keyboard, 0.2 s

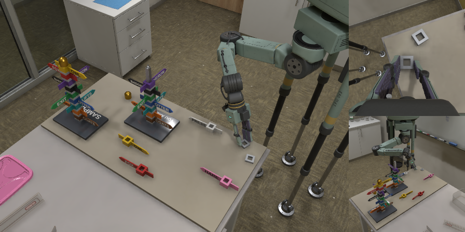R 281 1010 851, 25 90 -36, -82 0 -58, 33. Base. Camera 1802, 0 72 70, 100 0 0

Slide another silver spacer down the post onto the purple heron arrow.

> a7 r24 w2 x9
